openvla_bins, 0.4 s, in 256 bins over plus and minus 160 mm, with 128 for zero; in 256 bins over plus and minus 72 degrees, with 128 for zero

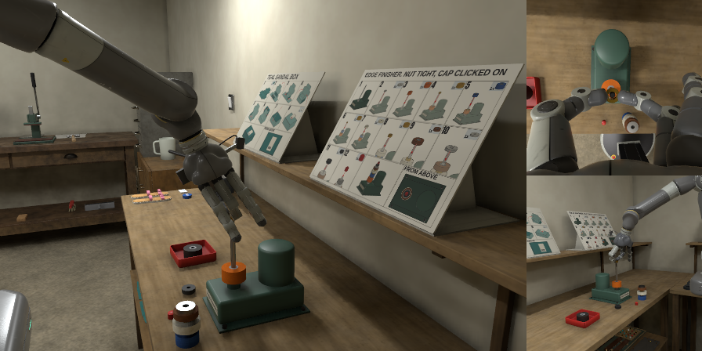R -68 89 932, 42 85 33, 35 18 -92, 14, tips 0 -22 158, 30 110 168, 0 15 160, -30 110 168. Camera 543, 0 -97 -23

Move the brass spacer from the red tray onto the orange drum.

128 163 136 128 128 128 0 128 128 128 128 128 128 128 128 128 128 128 128
